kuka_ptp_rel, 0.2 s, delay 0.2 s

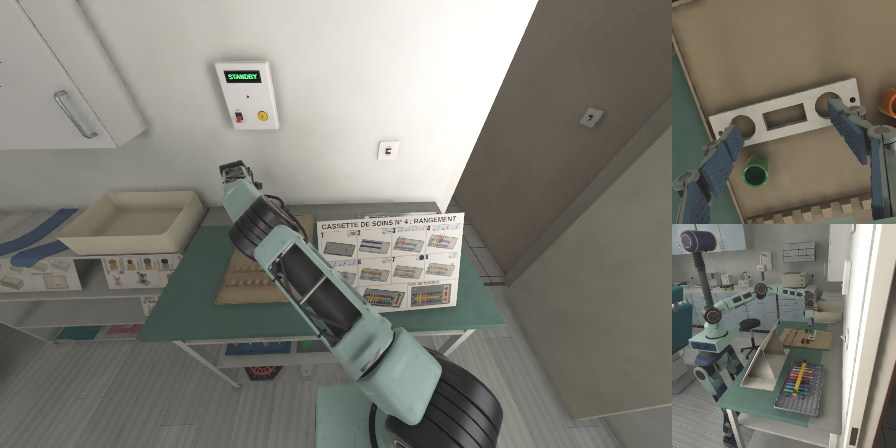R joints -47 71 -34 42 30 68 25, 623 400 60, 12 -1 -99, 0 -100 1, 95. Torso joints 420. Base. Camera 2 132 681, 72 -3 -69, -4 -100 0

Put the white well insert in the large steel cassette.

PTP_REL {A1 0.01, A2 0.87, A3 0.36, A4 0.39, A5 0.07, A6 -1.28, A7 -0.05}
